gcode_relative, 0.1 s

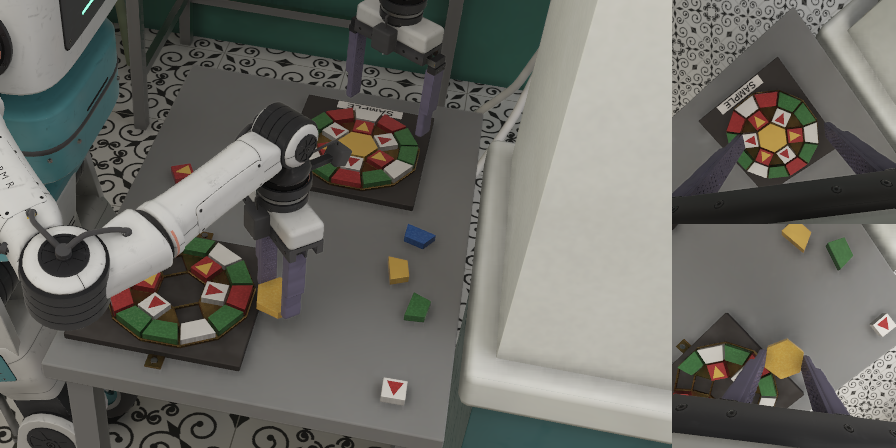R 447 -193 911, 1 0 -100, 65 -76 1, 56. L 529 201 949, 0 0 -100, 87 -50 0, 128. Base. Camera 617 -1110 1896, -8 73 -68, 98 18 8

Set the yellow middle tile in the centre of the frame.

T1 G91 G1 X-27.1 Y2.0 Z-0.6 A0.0 B0.1 C-2.2 S46.0
